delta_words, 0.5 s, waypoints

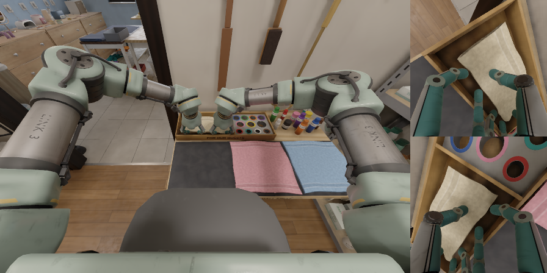R 79 498 485, 0 94 34, 1 34 -94, 47, tips 0 -30 147, 28 17 147, -27 17 146. L -59 495 485, 0 94 34, 0 -34 94, 45, tips 0 30 147, 26 -15 147, -26 -15 146. Base. Head 0 49. Camera 541, 0 75 66, 100 0 0

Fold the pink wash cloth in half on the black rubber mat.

R up 43 near 15 tipnear 5 open 7t500495500i503501500m497501500 L left 1 up 44 near 14 tipnear 5 open 10t500505500i504497500m496497500 B500500500
